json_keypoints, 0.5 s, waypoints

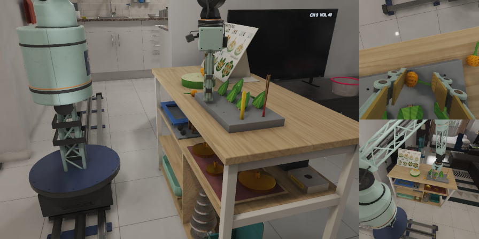R 589 -510 802, 0 -2 -100, 32 95 -2, 58. Camera 218 -1436 1119, 25 88 -40, 96 -27 0
{"arm": {"points": [589.9, -508.0, 922.1, 576.7, -547.2, 802.8, 602.0, -473.0, 801.4]}}

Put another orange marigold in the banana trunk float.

{"arm": {"points": [595.9, -500.2, 915.8, 583.2, -536.9, 796.1, 608.3, -465.1, 795.6]}}
